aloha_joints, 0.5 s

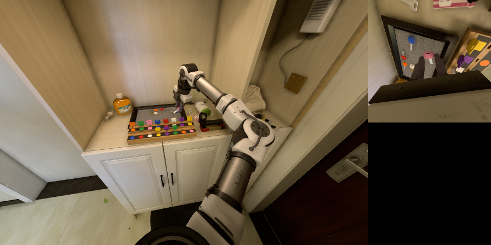R joints 55 99 -75 78 -81 88 93, 855 -117 89, 26 17 -95, -88 -35 -31, 25. Torso joints 686. Base. Head -12 38. Camera 254 -18 457, 77 -17 -61, -21 -98 0
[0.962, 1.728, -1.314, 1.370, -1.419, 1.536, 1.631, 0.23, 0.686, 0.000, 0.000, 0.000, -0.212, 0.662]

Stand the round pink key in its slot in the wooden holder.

[1.153, 1.775, -1.274, 1.712, -1.562, 1.441, 1.529, 0.00, 0.686, 0.000, 0.000, 0.000, -0.213, 0.662]
